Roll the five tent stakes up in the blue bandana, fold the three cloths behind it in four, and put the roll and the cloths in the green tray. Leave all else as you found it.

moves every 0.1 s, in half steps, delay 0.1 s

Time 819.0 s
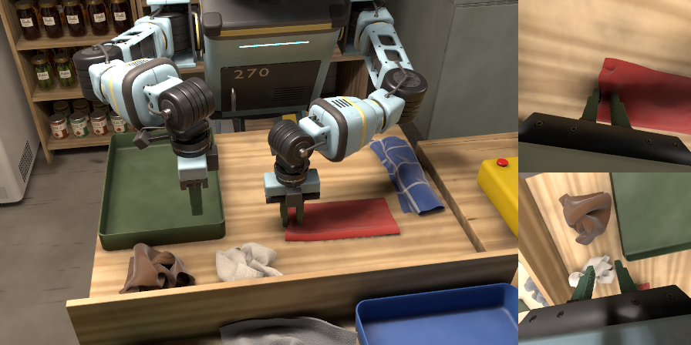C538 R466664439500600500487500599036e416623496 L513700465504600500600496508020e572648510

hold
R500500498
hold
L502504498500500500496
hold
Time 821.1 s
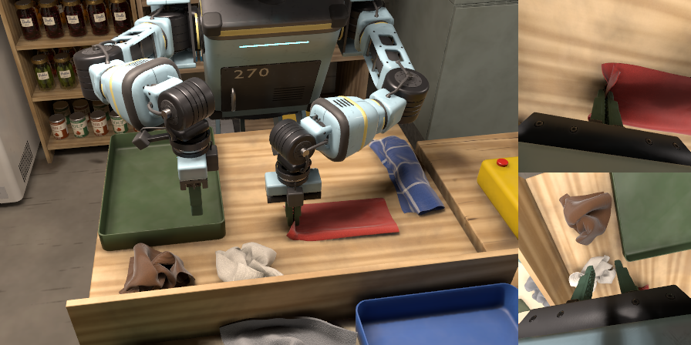C538 R466664439500600500487500599036e416623496 L513699465504600500600496508002e574647510

L506474499
L504476501
L502486500
hold
hold
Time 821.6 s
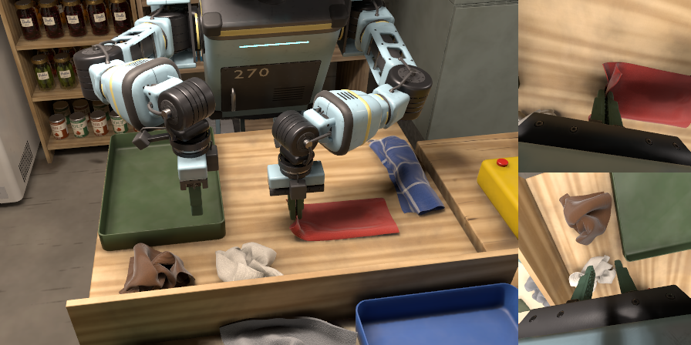C538 R466664439500600500487500599036e416623496 L514695465504600500600496508002e574645510

L508478501499500506500
L516456500498500512500
L522450501498500514500
L524454501500500514500e541484508
L532458502500500518500e555490514
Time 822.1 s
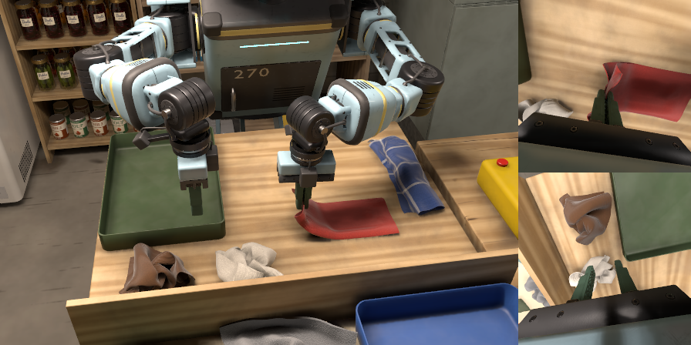C538 R466664439500600500487500599036e416623496 L518686465495600499600505508002e580643511

L540460503499500522500e566494519
L548466505499500522500e567504523
L552470507499500522500e567510527
L554482507499500524500
L554492507499500524500
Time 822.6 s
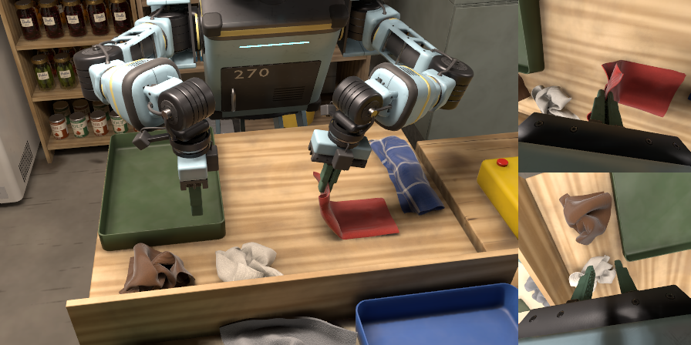C538 R466664439500600500487500599036e416623496 L530677466475597498597525508002e597643516

L554500507499500522500
L554506507499500522500
L554514507499498520500
L552522507500500518500
L548528506498500516500
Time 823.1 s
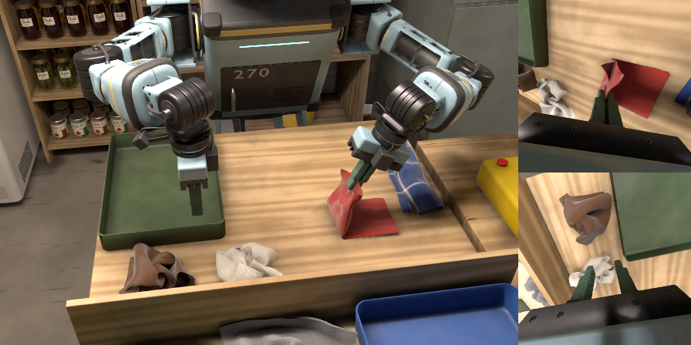C538 R466664439500600500487500599036e416623496 L545678468456590496590544508002e614650527

L544534506498500516500
L540536505498500512500
L538538505e524514530
L534538505499500504500e519510525
L528536504501500504500
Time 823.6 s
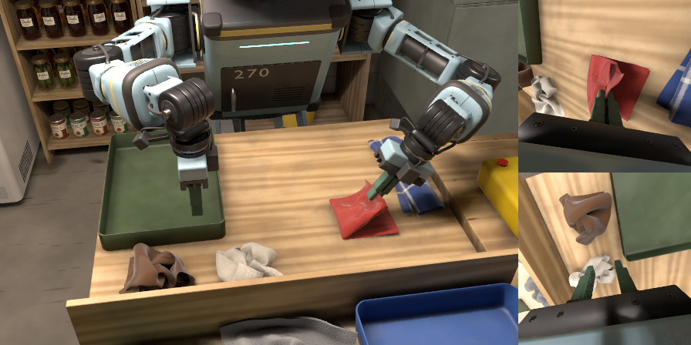C538 R466664439500600500487500599036e416623496 L557689470447585495584553507002e624657539

L516522502
L506508501
hold
hold
hold
L510508503
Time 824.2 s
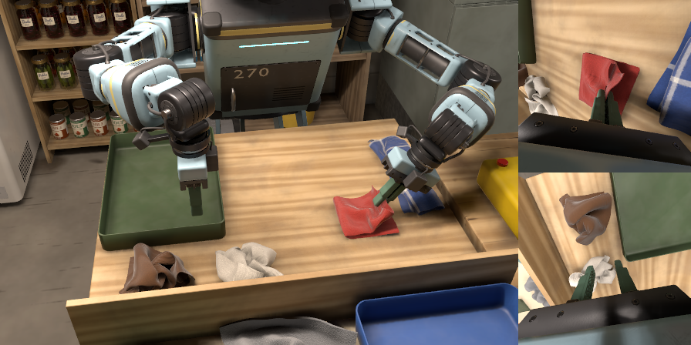C538 R466664439500600500487500599036e416623496 L559691470446584496584554507002e624658540

L518516504
L518516504
L514514502
L510510501
L508508501
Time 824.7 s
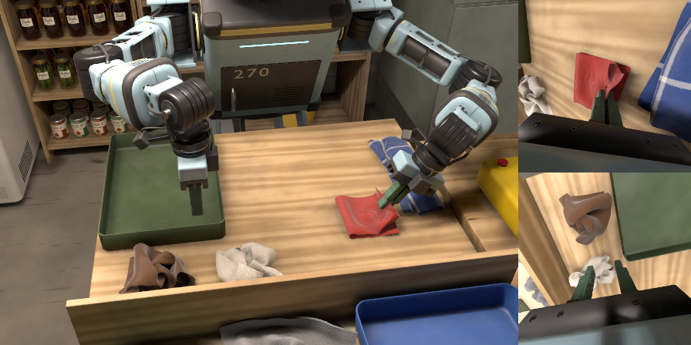C538 R466664439500600500487500599036e416623496 L563695471446584496584554507003e626660542

hold
hold
hold
L500498500500500500510
L502496500500500500511
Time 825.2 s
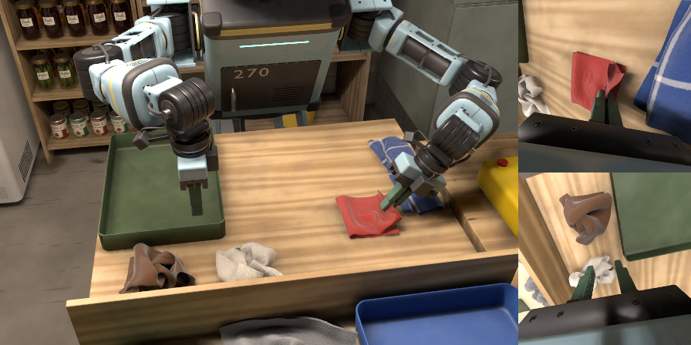C538 R466664439500600500487500599036e416623496 L563696471446584496584554507003e626660543

L502494500
L504492501
L508486501
L512482502500500500504
L512478504
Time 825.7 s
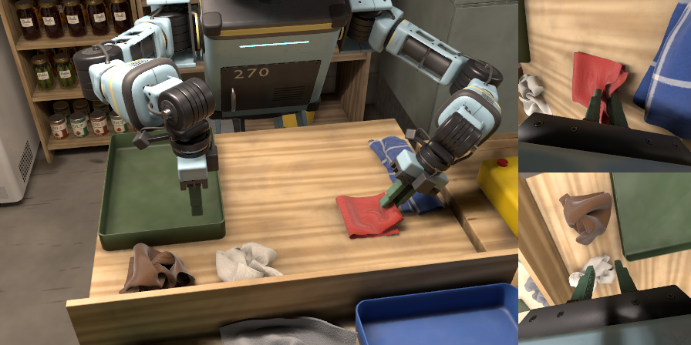C538 R466664439500600500487500599036e416623496 L565693471446584496584554507018e627658543

L511474506498500500504
L509468509497504492500
L506464513496508483504
L502460516497510479500
L502460518497508479504
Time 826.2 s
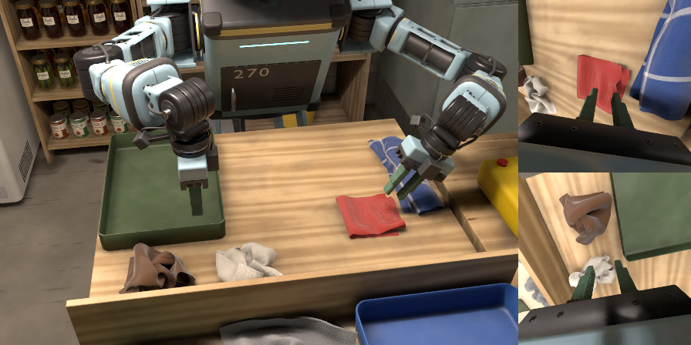C538 R466664439500600500487500599036e416623496 L567685474453588495588547503025e628653543

L502458518495510479500
L502460518495510481500
L500474512497506490500
hold
hold
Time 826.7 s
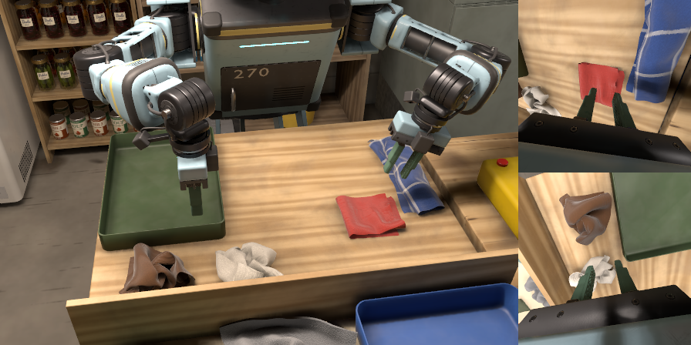C538 R466664439500600500487500599036e416623496 L567676478466594495594534495029e628648541

hold
R508504501500514500500
R516508500500530500500
R520510499500536500500
R520510499500536500500
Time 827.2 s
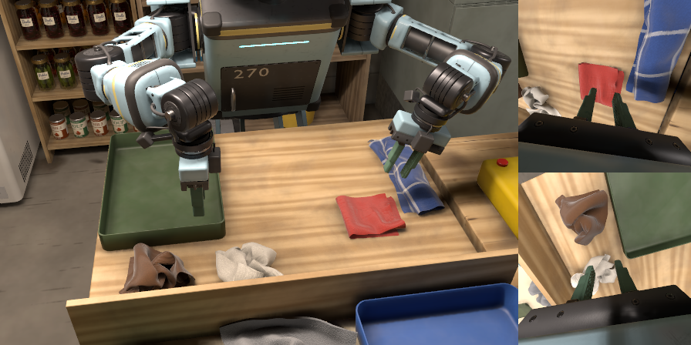C538 R467665439500600500497500600036e417624495 L567676478466594495594534495029e628648541

R520510499500536500500
R520510499500536500500
R520510501500536500500
R520510501500536500500
R518510498500536500500e514496498
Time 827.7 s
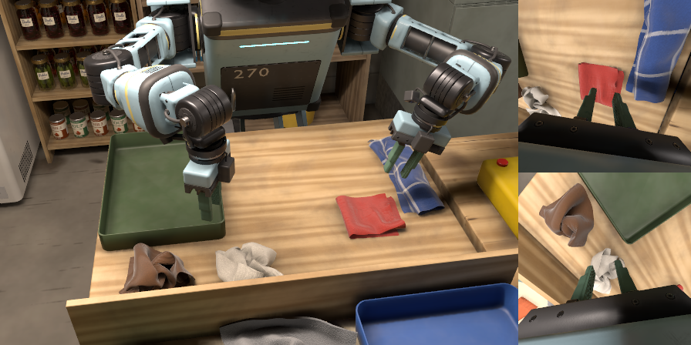C538 R474668439500600500535500594036e422626494 L567676478466594495594534495029e628648541

R518510498500536500497
R520510499498536500500
R520514501500536502500
R520510501500536500500
R520512499500536500500
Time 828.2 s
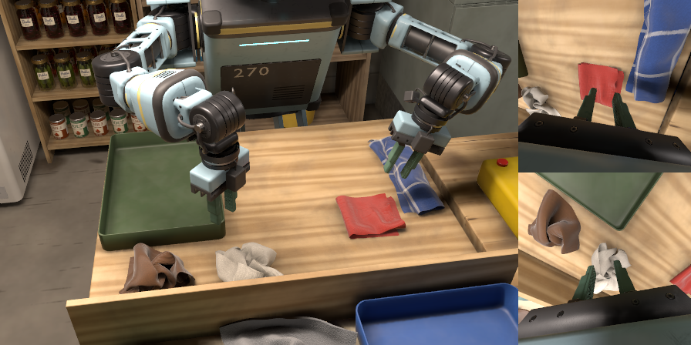C538 R479671438500600500564500577033e427626493 L567676478466594495594534495029e628648541

R520514499498534500500
R522518501498534502500
R524520501500534502500
R524520499500534500500
R524522499500536500500
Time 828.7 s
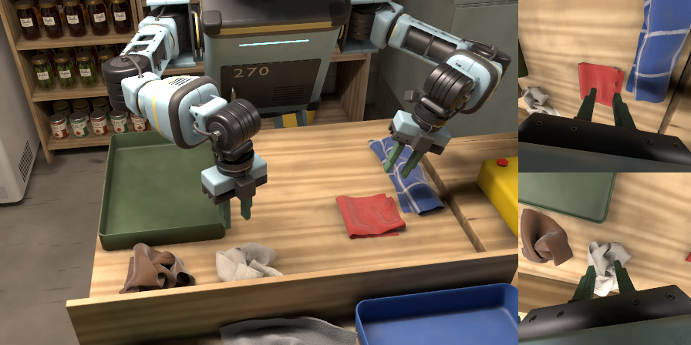C538 R485675438499600500586501552033e432628492 L567676478466594495594534495029e628648541

R524522501500536502500e518504500
R522520501498534502500 Le502496498
R522518499498534500500
R524518499498534500500
R524524501500534502500
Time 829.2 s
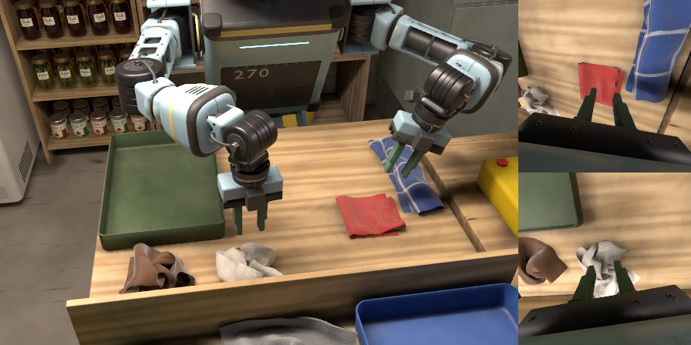C538 R491681438499600500598501520033e438630492 L568676478466594495594534495029e628647541

R524522501500534502500
R524520499500534500500
R524522499500534500500
R522520501500532500500
R512512500498520500500
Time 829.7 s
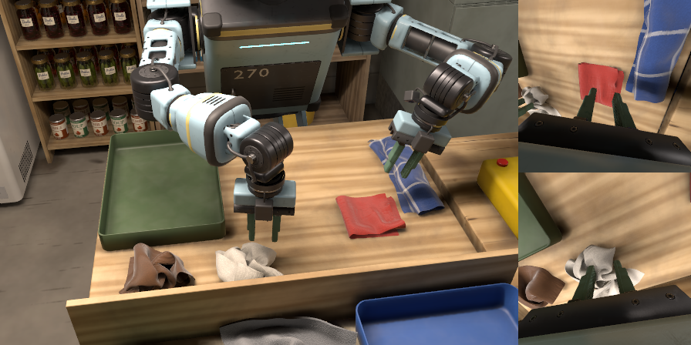C538 R497686438498600501600502492033e444633492 L567676478466594495594534495029e628647541

R504504501
R500500500500502500500
hold
hold
R500520502500512500500
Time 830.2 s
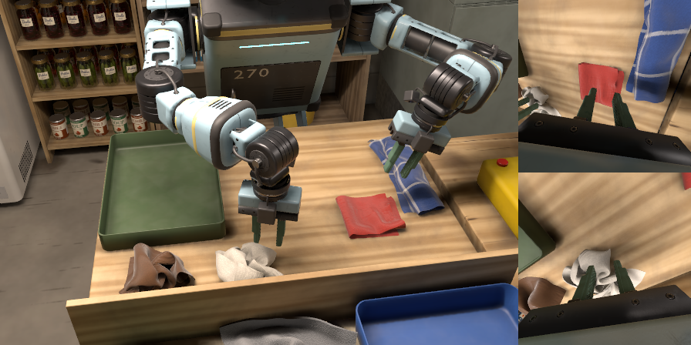C538 R499688438498600501598502482033e445634492 L567676478466594495594534495029e628647541

R497540504500526500500
R497550504500532500500
R499544504500530500500e498516500
R501534504500518500500
R500524502
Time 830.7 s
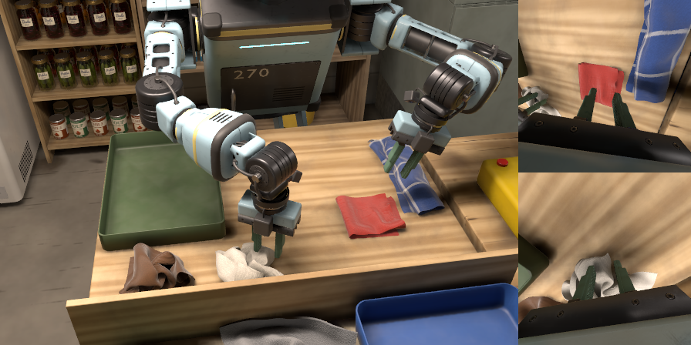C538 R499697439498600502592503462033e445638492 L567676478466594495594534495029e628647541

R500518500
R500514498
hold
R500504500
hold
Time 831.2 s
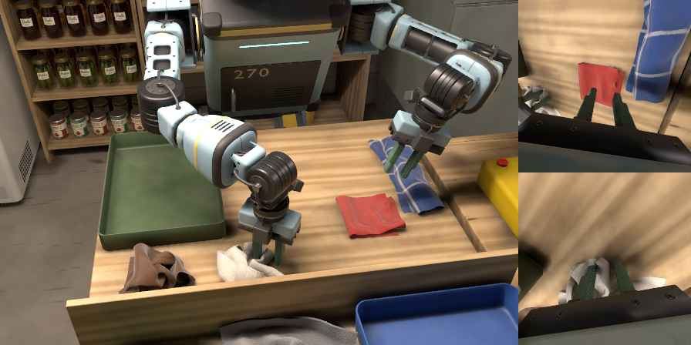C538 R499702440498600501591503459033e445641492 L567676478466594495594534495029e628647541

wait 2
R500500500500500500496
hold
R500500500500500500492
R498502502
R498502502500500500495
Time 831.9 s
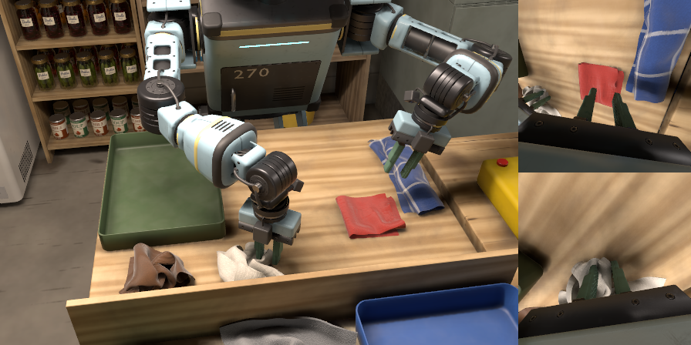C538 R499702440498600502591503459025e444641492 L567676478466594495594534495029e628647541

hold
hold
hold
R500500500500500500496
hold
hold
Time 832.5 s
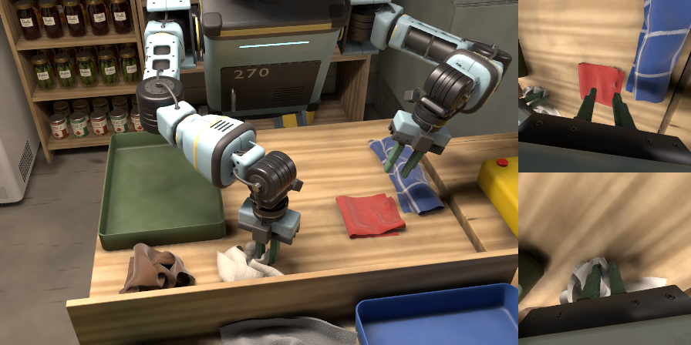C538 R498702440498600502591503459016e444641492 L567676478466594495594534495029e628647541

hold
R500502500500500500495
hold
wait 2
R498502500500500500496
hold
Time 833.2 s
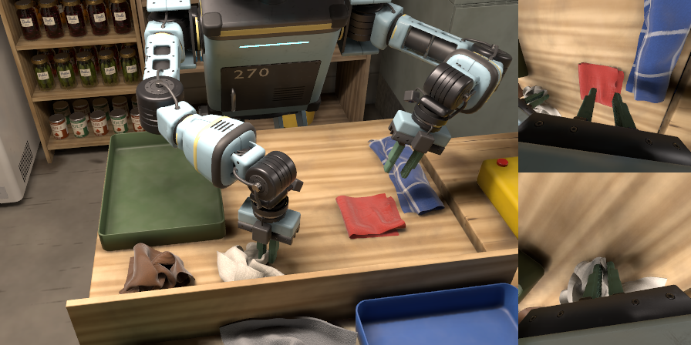C538 R498702440498600502591503459006e444641492 L567676478466594495594534495029e628647541

hold
hold
R500502500500500500497
hold
R498502500
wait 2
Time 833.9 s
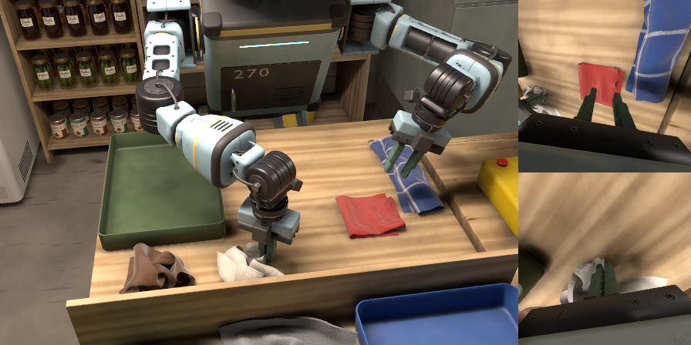C538 R498702440498600502591503460003e444641492 L567676478466594495594534495029e628647541

R500502500500502500504
hold
hold
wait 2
R501490506
R502478512
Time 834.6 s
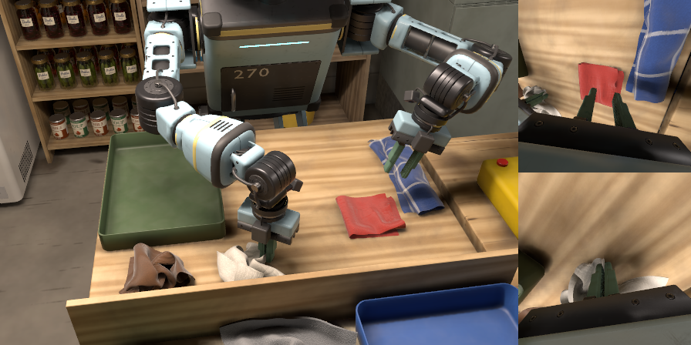C538 R498702440498600502591503459003e443640492 L567676478466594495594534495029e628647541

R504470515
R502472514
R501482508
R502494502
hold
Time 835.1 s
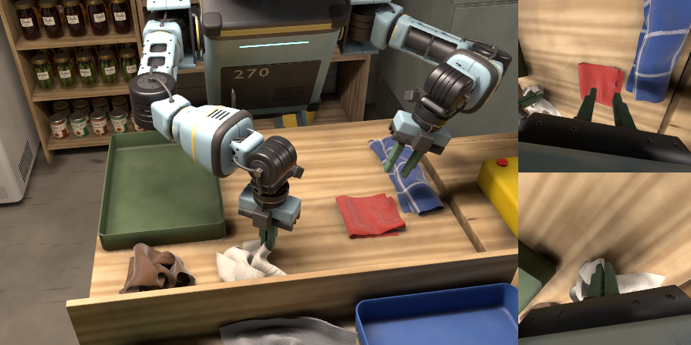C538 R499696443498600501591503459003e441638492 L567676478466594495594534495029e628647541

hold
R510492528498488500500 L493498509497514494503
R520484557498476498500e470486500 L485496518493528489504
R523480568499472496500 L481494522492532487500
R519482565501472496500 L483496520490532486500
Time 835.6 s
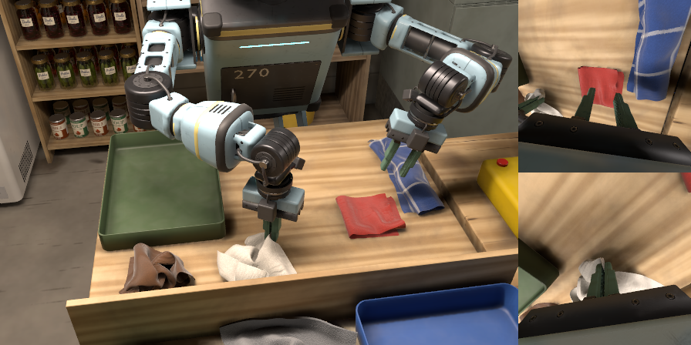C538 R502693451499600500595501469003e437636492 L565675481470595496594529482033e627646540

R512486560500472498500 L483496518491530491500
R505490555500472500500 L484496516495528493500
R499494552502472500500 L486496516497526494500
R495496552502470500500 L486498516495526493500
R493496550502470500500e482492502 L486498514495526493500
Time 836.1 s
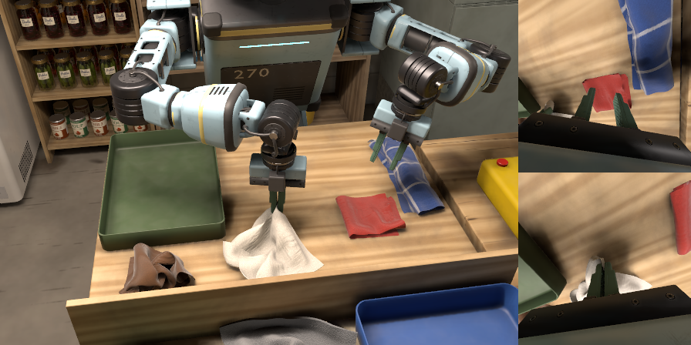C538 R504690467500600500600500496003e430635492 L561674485478597497588519456033e626646538

R495494550500472500500 L486498514495526493500
R493494550500472500500 L486498516497526494500
R491496549500472500500 L486498516497526495500
R487496549502470502500 L486498514495528495500
R485498548502468502500 L488500514495532495500
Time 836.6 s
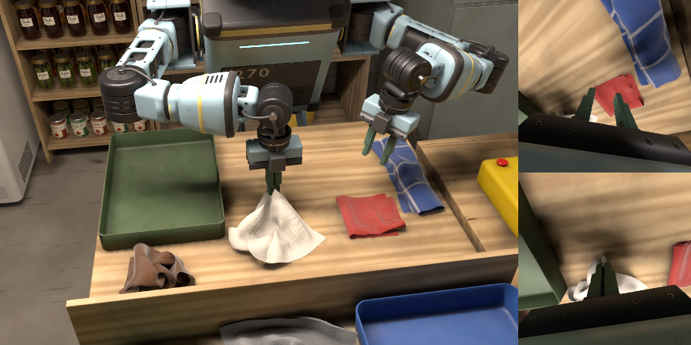C538 R502689479500600500598500520003e426634493 L558674489482598498576512436033e624645536

R483498548500468500500 L490500515497534495500
R481498548500468500500 L490500515497534495500
R481498548502468500500 L488500514497534495500
R482500546502468500500e481494505 L490500515497532495500e495492493
R481500548502468500500 L490500515497532494500
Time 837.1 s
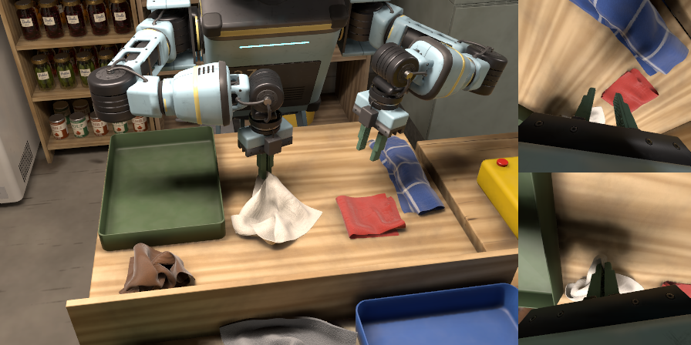C538 R497688494500600500586500551003e419634494 L554674493487599499550506414033e622645534

R479498548500468500500 L490500515497534495500
R479498548500468500500 L490500515497534495500e497486495
R482500544500470502500 L492500515497532495500e500474498
R488500527502482502500 L495500509498520498500e502480500
L498500502
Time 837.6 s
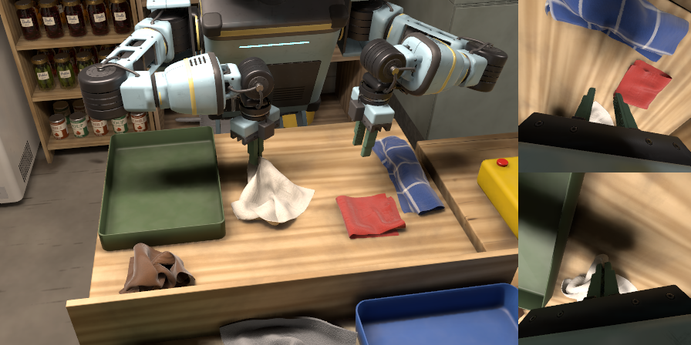C538 R492688505500600500569500572003e416633495 L552674497491600499525501403033e622641533

L500500498500500500500
hold
hold
R493498509500488500500 L488506498500508498500
R484496516500474500500 L476512497499516496500
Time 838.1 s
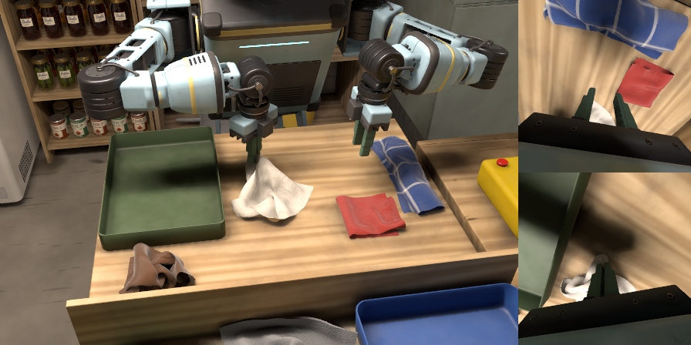C538 R491688507499600501567500575003e415633495 L551674497491600499521501402033e621641532

R478496515500470500500 L472514496499520494500
R478496515500472500500 L472514498501522494500
R479496517500472500500 L474514496501522494500
R479496517500472500500 L474514496499520494500
R482496516500472500500 L470516496499520494500e476490481
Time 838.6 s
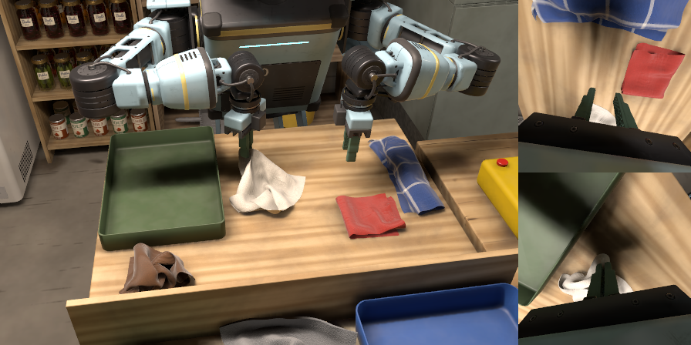C538 R486687511500600500544500590003e410633497 L544678496497600500502500400033e613642526

R484498514500472500500 L468518498501520496500e474480480
R489498509502484502500 L464522497500518498500e472490480
R493498505502494502500 L458528496500516500500
L454528496498516500500
L452530495498516500500
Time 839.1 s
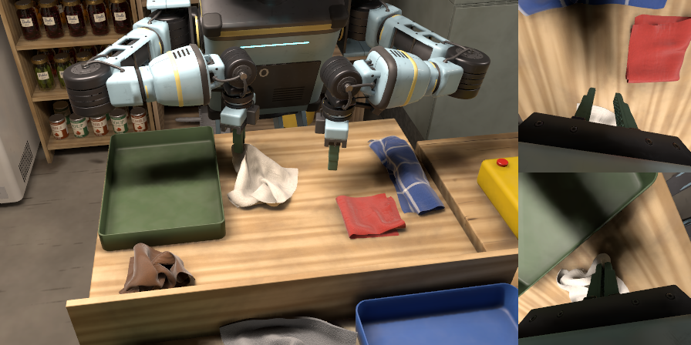C538 R483686514499600500529500596003e408633497 L534684495500600500485500401033e605641520

L450532497500516500500
L454530498500514502500
L472518498
hold
hold
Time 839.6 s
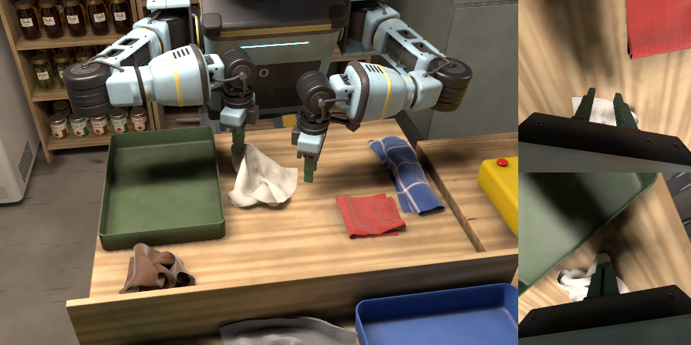C538 R482686514499600500529500596003e408633497 L524690494500600500474500403033e598644517

hold
R500502500499500490500 L487502520500494500500
R500502500499500480500 L476504541500488500500
R498500502499500476500 L471506551500486500500
R498500502499500476500 L471506549500484500500
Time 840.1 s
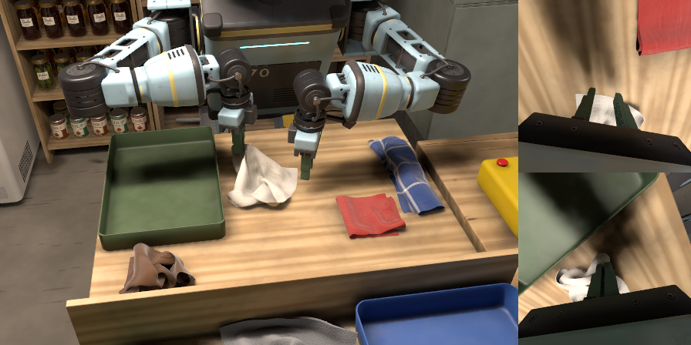C538 R483686514509600500529498596003e401636500 L521691500499600499480499402033e595646516

R500500500499500476500e452510528 L471506549500484500500e477502493
R500500500499500478500 L474506545500486498500e477498491
R500500500 L484502528500492500500
hold
hold
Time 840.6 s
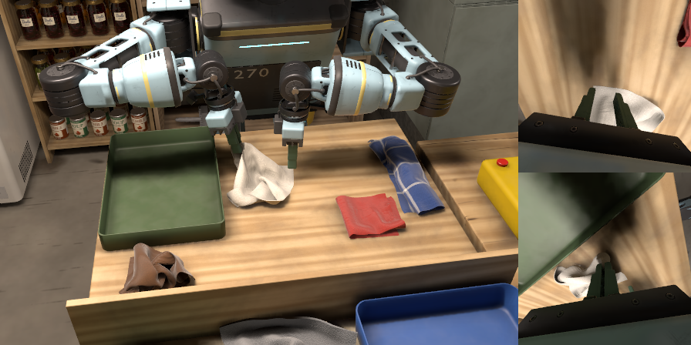C538 R482686514525597499529493596003e392638505 L514693510500600499490499400033e591646514

R500500500500500500500
hold
L498502502500498500500
L493512505500494500500
L488520511500492500500
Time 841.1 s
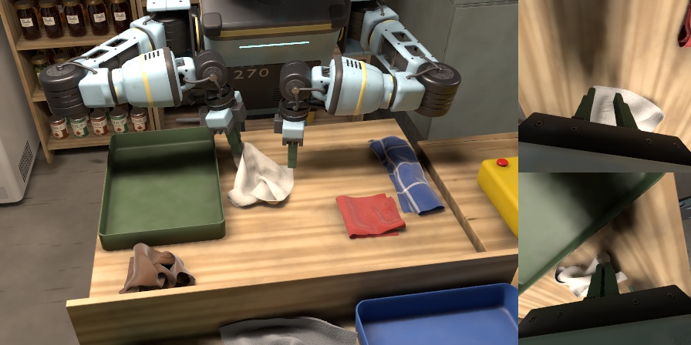C538 R482686514526597499529493596003e392638506 L514693510500600499491499400033e591646514

L488522513500490500500
L488520511500490500500
L491518507500492500500
L495516505
L500514502
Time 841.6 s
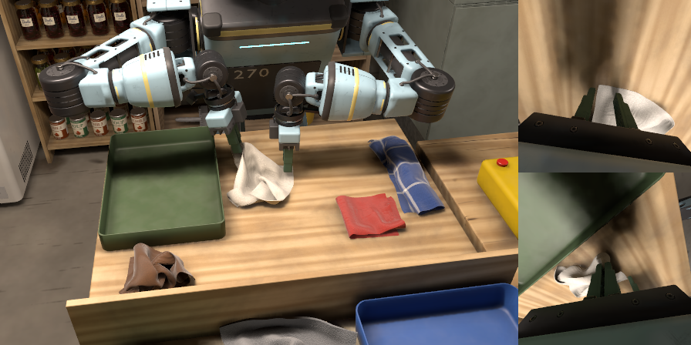C538 R482686514525597499529493596003e392638506 L512698513500600499500499400033e589650514

L500510500
L500506500
hold
hold
L500502500
L500504500
